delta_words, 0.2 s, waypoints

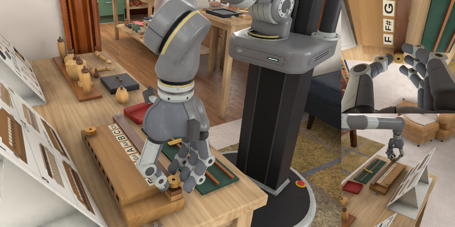R 11 395 472, 0 100 0, 86 0 51, 26, tips 0 -24 176, 30 16 176, 0 25 178, -30 15 176. Camera 476, 1 48 88, 100 -1 0

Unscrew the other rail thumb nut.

R left 1 down 1 away 1 cw 24 open 6t500498500i500504500m500503500r500504500
